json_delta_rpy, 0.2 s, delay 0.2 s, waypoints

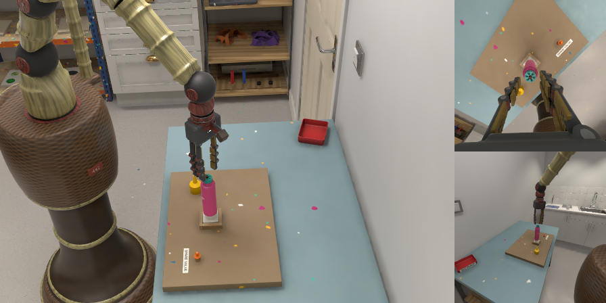R 621 117 258, -1 0 -100, -8 -100 0, 44. Base. Camera 1429 -667 1275, -52 56 -65, 76 65 -4

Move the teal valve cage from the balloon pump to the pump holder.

{"arm": {"position": {"x": 0.7, "y": 0.2, "z": -7.4}, "rotation": {"roll": -0.1, "pitch": 0.2, "yaw": 0.6}}, "base": {"forward": 0.0, "left": 0.3, "turn_left": 0.0}}
